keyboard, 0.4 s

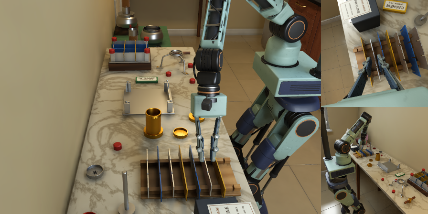R 149 610 719, 2 94 -35, -100 0 -6, 22. Base. Camera 704, 1 53 85, 100 -1 0

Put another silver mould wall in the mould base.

> f31
